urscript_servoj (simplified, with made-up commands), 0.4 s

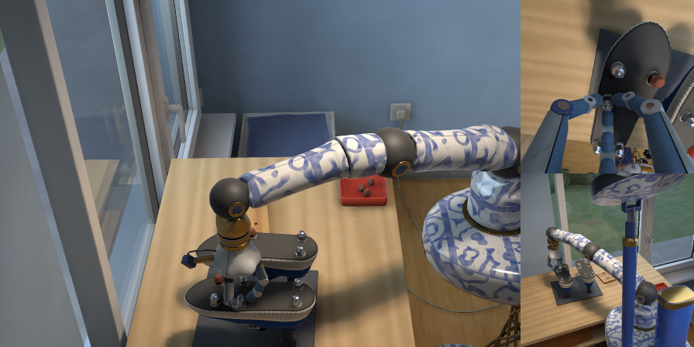R joints -32 63 -15 33 13 85 134, 625 304 176, 0 0 -100, -33 -94 0, 19, tips 0 -17 147, 15 8 146, -15 9 146. Torso joints 588. Base. Camera 473 1354 1278, 7 -80 -60, -100 -5 -6
servoj([-0.5652, 1.1002, -0.2585, 0.5717, 0.2314, 1.4849, 2.3311])
rq_move(221)
set_thumb([0.000, -0.017, 0.147])
set_index([0.015, 0.008, 0.146])
set_middle([-0.015, 0.009, 0.146])
set_torso([0.588])
set_base([0.000, 0.000, 0.0000])

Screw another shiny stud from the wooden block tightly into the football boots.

servoj([-0.5277, 1.0897, -0.1256, 0.5704, 0.1119, 1.4843, 1.3931])
rq_move(201)
set_thumb([0.000, -0.023, 0.147])
set_index([0.020, 0.011, 0.147])
set_middle([-0.020, 0.011, 0.146])
set_base([0.000, 0.000, -0.0001])
